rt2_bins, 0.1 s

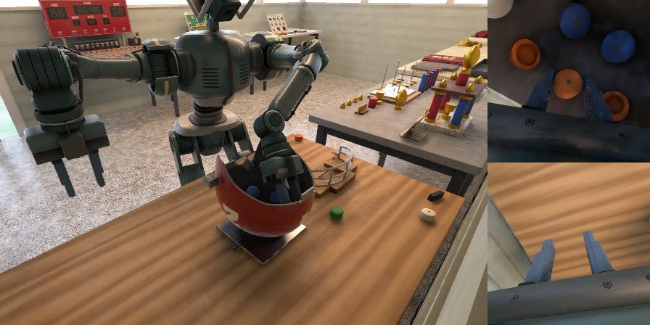R 504 -479 256, -1 -1 -100, -17 98 0, 41. L 635 -77 134, 66 -5 -75, -29 90 -33, 40. Base. Camera 1020 -421 556, -75 41 -51, 48 88 0

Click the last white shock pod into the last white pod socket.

0 128 128 128 128 128 128 161 121 125 129 128 128 128 130 128 128 128
